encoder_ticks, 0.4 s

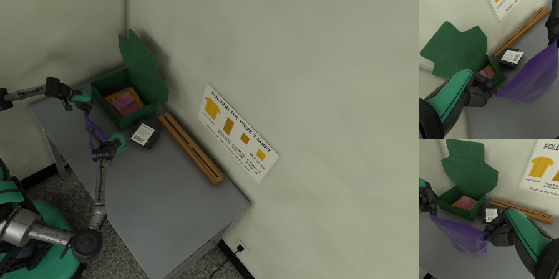R joints 78 60 -77 116 67 -48 68, 505 -86 255, -3 53 -85, 100 6 0, 0, tips 14 40 125, 21 50 126, 5 49 125, -13 47 122, -28 49 109. L joints 48 28 -35 115 31 -101 38, 503 110 258, 0 1 -100, -99 11 0, 0, tips 14 -53 119, 27 -51 125, 3 -57 126, -12 -49 122, -27 -50 109. Torso joints 313. Base. Camera 131 -797 1534, 48 30 -82, 74 -65 19
2940,2727,1175,3365,2808,1496,2827,0,14,40,125,21,50,126,5,49,125,-13,47,122,-28,49,109,2598,2370,1650,3359,2400,899,2480,0,14,-53,119,27,-51,125,3,-57,126,-12,-49,122,-27,-50,109,313,0,0,2048

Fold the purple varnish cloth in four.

2952,2683,1173,3301,2785,1475,2808,0,20,78,106,19,30,116,5,40,120,-13,47,122,-28,49,109,2616,2355,1646,3292,2381,940,2467,0,19,-71,109,20,-37,118,5,-46,121,-12,-48,122,-27,-50,109,313,0,0,2048
